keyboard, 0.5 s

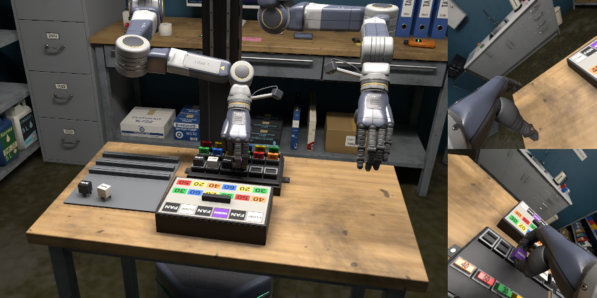R 50 606 1090, -1 100 -3, -10 -3 -99, 17, tips 16 28 124, 23 60 125, 6 59 125, -10 43 56, -22 42 51. L 318 494 936, -1 100 0, 17 0 99, 96, tips 15 12 123, 21 -106 124, 4 -106 125, -13 -107 122, -28 -104 102. Base. Camera 1566, 0 46 89, 100 0 0

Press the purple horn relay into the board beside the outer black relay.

R> a1 f4 x15 thumb -5 -22 23 index 3 13 8 middle 1 14 13
